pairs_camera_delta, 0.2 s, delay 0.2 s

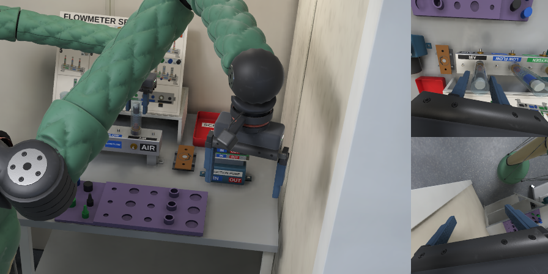R 65 78 1192, -7 84 54, -96 -21 20, 110. L -212 -89 2104, -7 84 54, -96 -19 18, 44. Base. Camera 1272, 7 -84 -54

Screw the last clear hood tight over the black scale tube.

R: position x=+0 y=+0 z=+0 rotation rx=+0.0 ry=+0.0 rz=+0.0 | L: position x=-1 y=+1 z=+0 rotation rx=+3.1 ry=-42.5 rz=-27.5 | base forward=+0 left=+0 turn_left=+0.0
